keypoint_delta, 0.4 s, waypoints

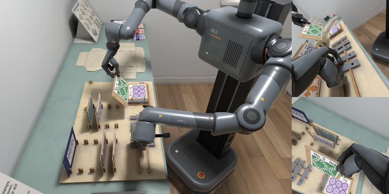R -130 627 900, 50 83 -23, -85 52 1, 0, tips 17 38 123, 24 54 124, 6 52 124, -14 42 57. L 6 779 594, 0 100 0, 25 0 -97, 13, tips 17 -26 108, 26 -66 109, 6 -44 75, -13 -40 67. Base. Camera 814, 2 65 76, 100 -3 0

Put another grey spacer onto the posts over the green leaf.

R495535553559438505569449508t503524489i499488495m500487492r500499500 L500500500501500496499500504t500500500i500500500m500500500r500500500 B500500500
